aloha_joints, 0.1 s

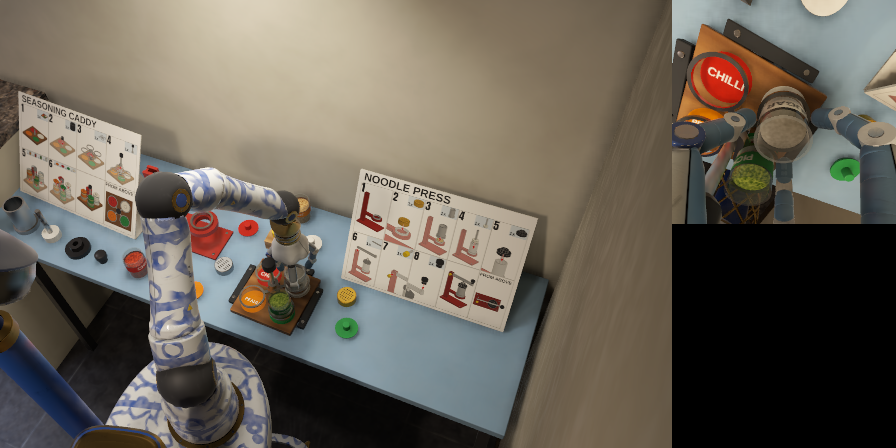R joints -17 34 -40 117 34 40 63, 449 -113 843, 0 -1 -100, -31 -95 0, 60, tips 0 -38 146, 33 19 146, -33 19 146. Torso joints 496. Base. Camera -420 -406 2195, 60 12 -79, 14 -99 -5
[-0.297, 0.595, -0.706, 2.047, 0.588, 0.705, 1.095, 0.42, 0.000, -0.038, 0.146, 0.033, 0.019, 0.146, -0.033, 0.019, 0.146, 0.496, 0.000, 0.000, 0.000]

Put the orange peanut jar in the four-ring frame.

[-0.326, 0.560, -0.742, 2.016, 0.537, 0.765, 1.125, 0.48, 0.000, -0.042, 0.146, 0.037, 0.021, 0.146, -0.037, 0.021, 0.146, 0.496, 0.000, 0.000, 0.000]
